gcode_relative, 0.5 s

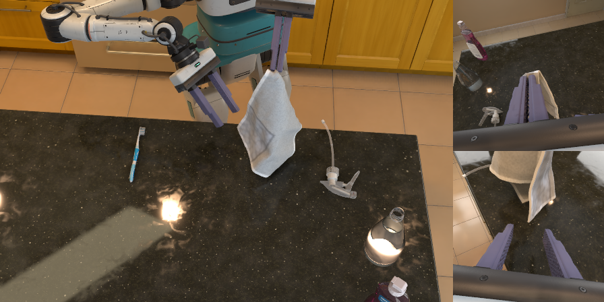R 426 -249 1009, 65 29 -70, 41 -91 0, 54. L 528 -172 1241, 65 -48 -59, -59 -81 0, 3. Camera 1322 -676 2158, -55 26 -80, 44 90 0

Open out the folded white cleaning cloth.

T1 G91 G1 X30.5 Y15.5 Z-4.4 A1.5 B-3.5 C-5.6 S53.7
T2 G91 G1 X0.0 Y-0.1 Z0.0 A0.0 B0.0 C0.0 S3.3
